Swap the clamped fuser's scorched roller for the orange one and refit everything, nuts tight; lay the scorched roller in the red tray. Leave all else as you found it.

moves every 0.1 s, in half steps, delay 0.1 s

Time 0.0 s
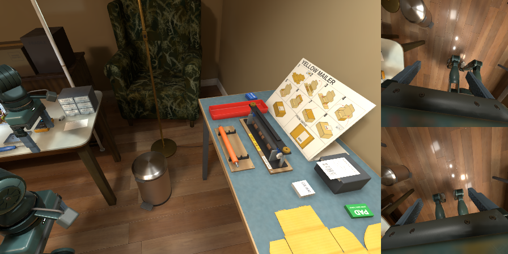C541 R427622291500600500515500401110e396578224 L375617371500600500515500401110e309574403

hold
B502500500
B506501501
B512503502
B519504504
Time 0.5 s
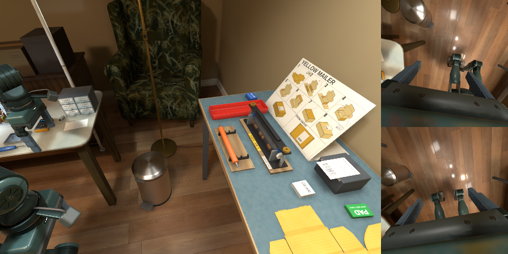C541 R429622293500600500515500401110e398578225 L377617372500600500516500401110e311574404

B525505505
B531506506
B536508507
B541509508
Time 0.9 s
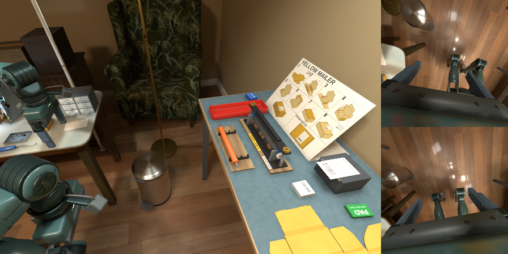C541 R440622298500600500516500401110e407578229 L386617377500600500517500401110e318574407

B546510508
B550510509
B555511510
B559512511
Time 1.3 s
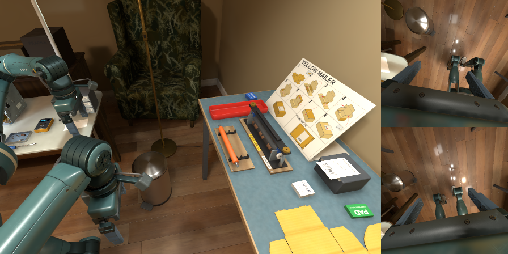C541 R459622310500600500519500402110e428578239 L404617387500600500520500402110e333574415

B562514512
B564514512
B566514512
B568515513
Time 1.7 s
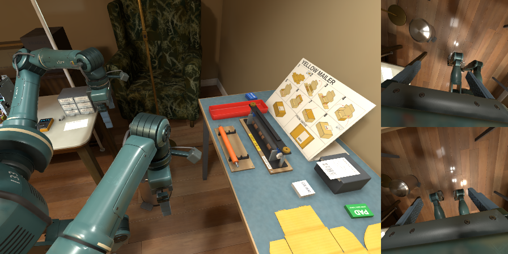C541 R484622326500600500523500403110e455578254 L426617401500600500523500403110e354574426

B570515513
B571515513
B571515514
B570515514
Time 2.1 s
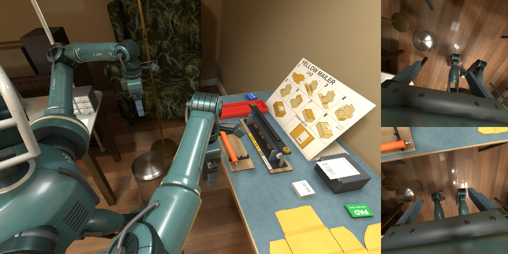C541 R512622344500600500527500404110e485578271 L451617417500600500527500404110e378574439

B569515513
B568515512
B566514512
B564513512
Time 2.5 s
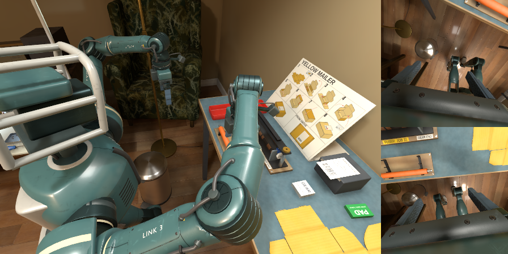C541 R538622364500600500530500405110e514578290 L474617434500600500531500405110e400574453

B561513512
B557513511
B553511510
B549510509
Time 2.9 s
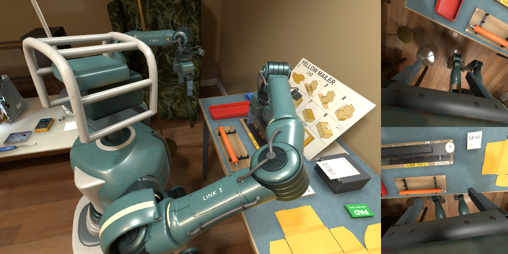C541 R560622382500600500534500406110e540578307 L494617450500600500534500406110e420574466

B544509508
B539508507
B534507506
B528506506
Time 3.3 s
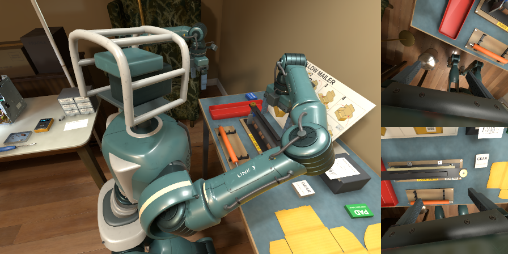C541 R576622395500600500536500407110e558578321 L507617461500600500537500407110e434574476

B522505505
B517504503
B511502501
hold
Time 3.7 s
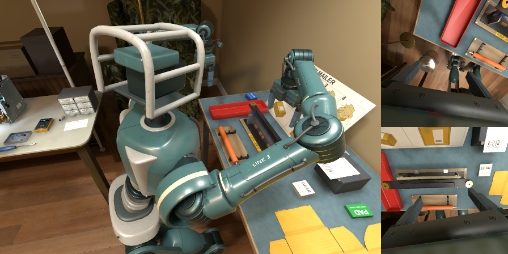C541 R583622401500600500537500407110e567578328 L514617467500600500538500407110e441574482

hold
hold
hold
hold
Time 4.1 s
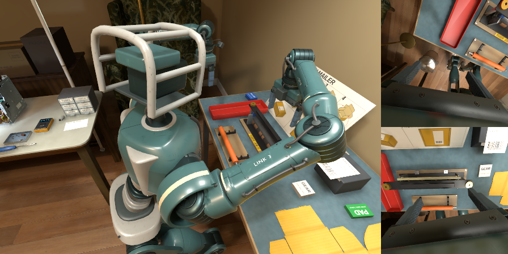C541 R583622401500600500537500407110e568578328 L514617467500600500538500407110e442574482

hold
L499500503
L497500506499498498500
L494498510498496496500
L491498514496494497500e483510502
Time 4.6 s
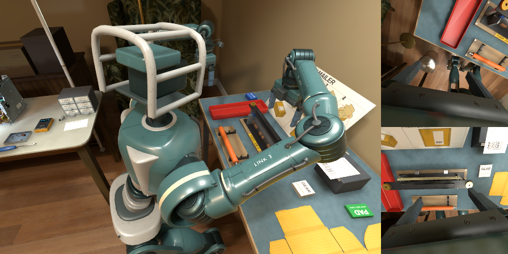C541 R583622401500600500537500407110e568578328 L514617468500600500538500408110e441575483

L490500519495492496500e478512500
L486500521495490494500e474518502
L483502524494490492500e471526506
L483504524492490493500e471530506
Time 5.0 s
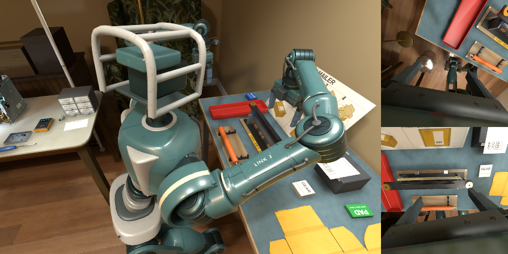C541 R583622401500600500537500407110e568578328 L512617471504600496543495410110e437578483

L483506524492488493500e472534508
L484508526489488492500e473540509
L485512524486490491500e474546511
L489516522486492491500e479550511
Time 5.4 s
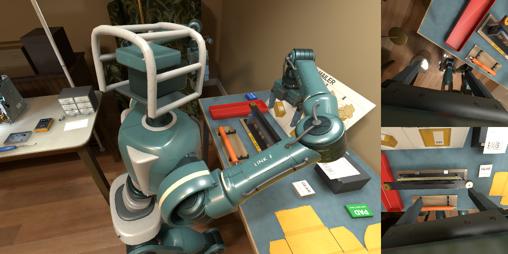C541 R583622401500600500537500407110e568578328 L508618477511599490550486415110e431586485

L491518518486494491500e483552511
L496522514486496491500e489556513
L503524510485498492500
L512524505485502492500e507560517
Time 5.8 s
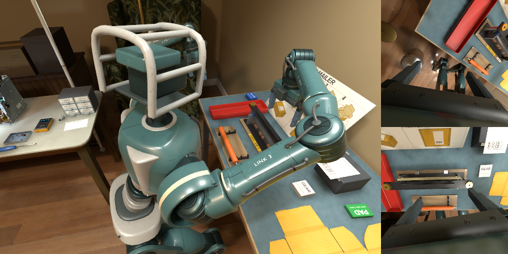C541 R583622401500600500537500407110e568578328 L506622481518596479553473419110e427598488

L517524498485504492500e516556517
L523524492486506494500e525552518
L529522487488510495500e534550518
L535518481491512496500e543548518
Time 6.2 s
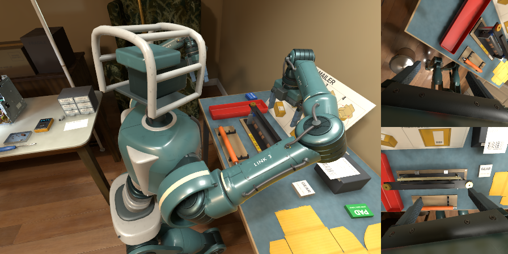C541 R583622401500600500537500407110e568578328 L510627480523592468549460422110e430610492

Re500496500 L541514474492514497500e552538518
Re498498501 L545510470495518498500e558524515
L549506465497520499500e567518517
L548502463500520500500e566508513
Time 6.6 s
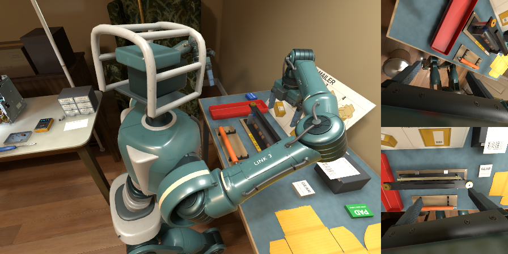C541 R583622401500600500537500407110e568577328 L518631475521589460539455420110e441618495

L546500462505518502500e564496510
L544496463508518503500e565486507
Re500500500 L540492463511518503500e564478502
Re498502501 L536490465514518504500e561472500
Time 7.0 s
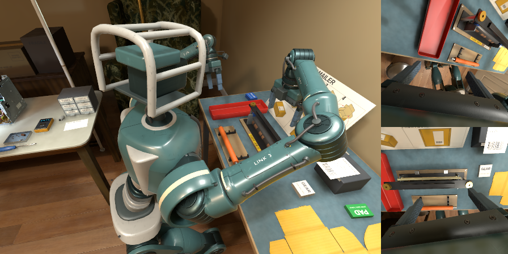C541 R583622401500600500537500407110e568577328 L529630467514591460527458414110e456618498

L533486469515516503500e556464495
L530484471518514504500e553460493
L525484475520510503500e543458491
L523486479520508503500e539458489
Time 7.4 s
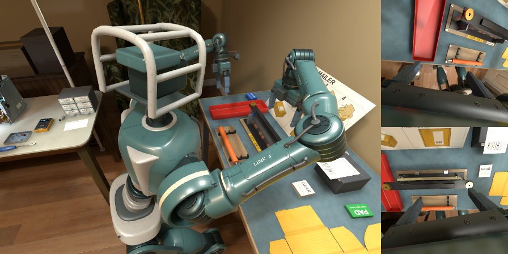C541 R583622401500600500537500407110e568577328 L536628460506595470517469406110e469610497

L518486484520508503500e532458488
L516484487520508503500e527456486
L513484491517506502500e522460486
L510486493517502502500e518464486
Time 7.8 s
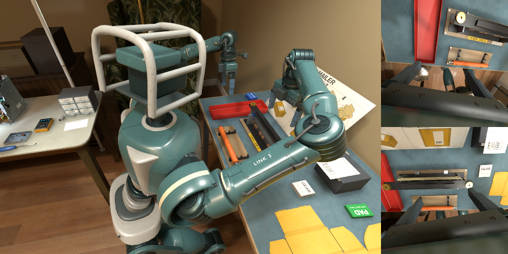C541 R583622401500600500537500407110e568577328 L540624456502599485512485402110e477601494

L507488496514502502500e513466486
L505488497512502501500e510472488
L504490498510500502500e507478492
L504494498507500501500e505482493
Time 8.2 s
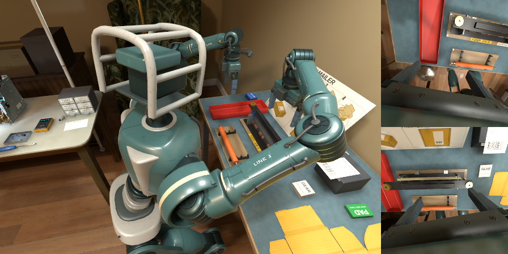C541 R583622401500600500537500407110e568577328 L542621455500600496510496401110e480593491

L502496499504500500500
hold
L500500500
hold
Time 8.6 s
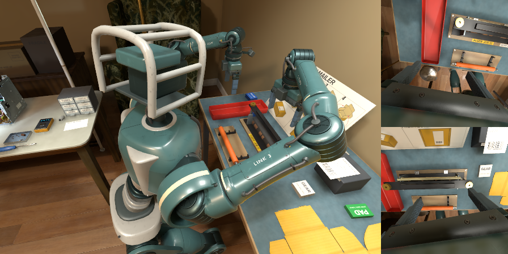C541 R583622401500600500537500407110e568577328 L543621455500600500510500401110e481591490

hold
R501502497500520500460 L521508500500500500460
R501504493500544500460 L541516501500498500460
R502504490500566500460 L564524501500494500460
R501504488500582500460 L580530501500492500460
